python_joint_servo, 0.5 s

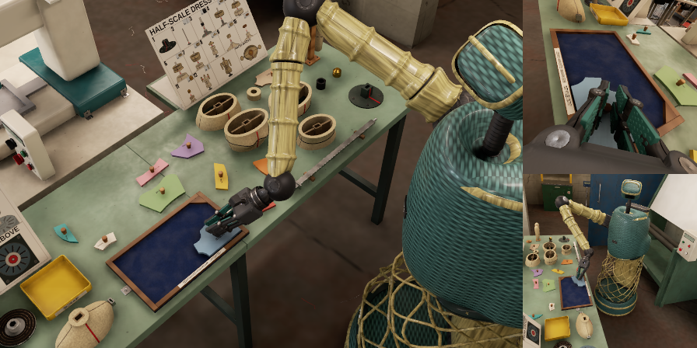R joints 118 20 44 126 22 55 121, 708 44 815, 75 29 -59, 36 -93 0, 13. Torso joints 520. Camera 385 977 2176, 13 -64 -76, -99 -17 -2
arm.servo_j([2.062, 0.351, 0.765, 2.207, 0.391, 0.954, 2.117])
arm.gripper.move(0.013)
torso.move(0.520)

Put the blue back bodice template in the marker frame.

arm.servo_j([2.046, 0.349, 0.764, 2.210, 0.376, 0.968, 2.123])
arm.gripper.move(0.000)
